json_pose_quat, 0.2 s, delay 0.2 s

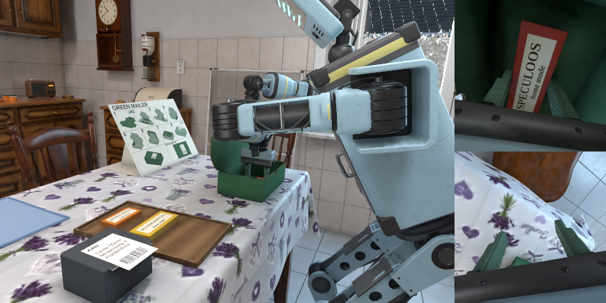R 423 -433 151, -1 -1 -100, -86 -52 1, 75. L 353 -105 21, 0 0 -100, 97 -25 0, 55. Base. Camera 246 968 394, 19 -95 -24, -98 -21 3
{"right": {"position": [0.423, -0.433, 0.151], "rotation": [0.008, 0.871, -0.491, -0.001], "gripper": 0.075}, "left": {"position": [0.353, -0.105, 0.021], "rotation": [0.000, 0.790, 0.613, -0.002], "gripper": 0.055}, "base": [0.000, 0.000, 0.000]}

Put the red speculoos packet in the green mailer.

{"left": {"gripper": 0.088}}
